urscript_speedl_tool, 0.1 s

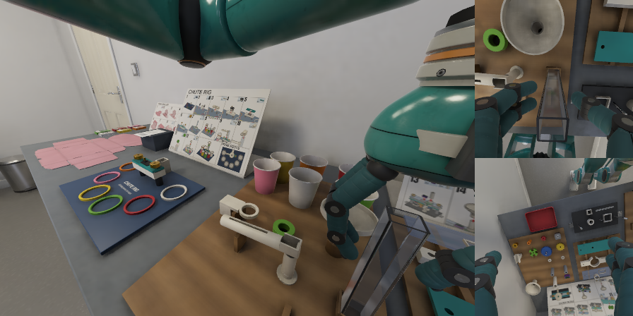R 358 -101 -207, 0 100 0, -70 0 72, 126, tips 0 -75 146, 12 74 147, -12 74 147. L 144 145 102, 1 100 1, 82 0 -58, 42, tips 0 30 145, 12 -28 147, -12 -29 147. Base. Head 46 24. Camera 270, 0 41 91, 100 0 0

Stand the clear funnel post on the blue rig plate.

speedl(in_tool([0.000, 0.000, 0.000, 0.00, 0.00, 0.00]), a=5) # right
rq_move(0) # right
set_thumb([0.000, 0.000, 0.000]) # right
set_index([0.000, 0.000, 0.000]) # right
set_middle([0.000, 0.000, 0.000]) # right
speedl(in_tool([-0.002, 0.001, 0.041, 0.00, 0.00, 0.00]), a=5) # left
rq_move(171) # left
set_thumb([0.000, 0.000, 0.000]) # left
set_index([0.000, 0.000, 0.000]) # left
set_middle([0.000, 0.000, 0.000]) # left
set_base([0.000, 0.000, 0.00])
set_head([0.00, 0.00])
